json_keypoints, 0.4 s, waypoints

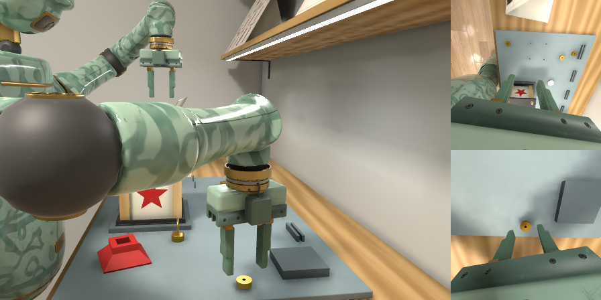R 498 -248 56, 0 0 -100, 97 26 0, 46. L 363 301 293, 0 0 -100, 98 -18 0, 46. Base. Camera 388 -738 322, 15 97 -18, 99 -15 2
{"right": {"points": [497.6, -247.7, 175.6, 465.9, -256.4, 55.5, 530.1, -239.2, 55.7]}, "left": {"points": [363.4, 301.3, 413.0, 395.3, 295.4, 292.9, 330.5, 307.1, 293.1]}, "base": [0.0, 0.0, 0.000]}

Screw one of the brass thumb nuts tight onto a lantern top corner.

{"right": {"points": [496.7, -247.7, 145.9, 464.9, -256.3, 25.8, 529.0, -239.2, 25.9]}, "left": {"points": [363.5, 301.5, 412.8, 395.4, 295.6, 292.6, 330.7, 307.3, 292.9]}, "base": [0.2, 0.2, 0.000]}
